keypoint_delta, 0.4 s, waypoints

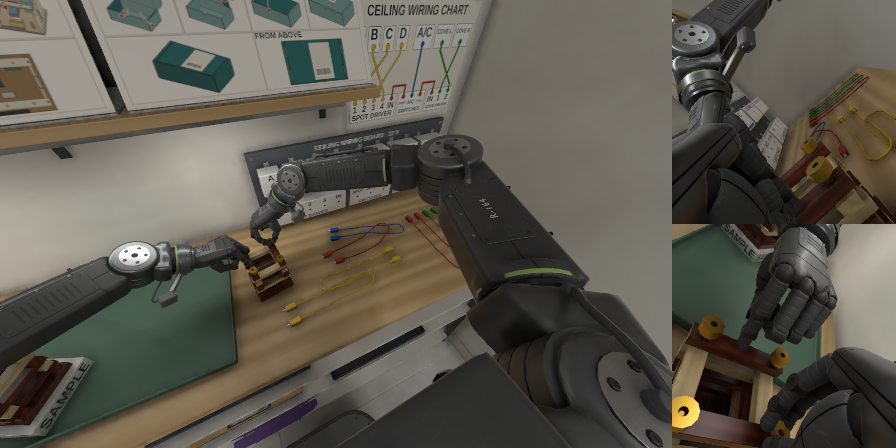R -176 441 395, 1 100 0, -99 1 -17, 5, tips 11 30 103, 21 42 103, 6 52 106, -9 35 47, -18 35 43. L -220 447 327, 41 87 26, -74 48 -47, 0, tips 17 -37 68, 14 -40 105, 5 -37 63, -8 -34 56, -19 -33 50. Base. Head -25 44. Camera 565, 0 69 72, 100 0 0

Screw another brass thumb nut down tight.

R499501503490500484504499511t505532483i496492496m497477486r500500500l501499501 L499516500498501496498501496t500501500i506525484m500500500r500500500l500500500 B500500500
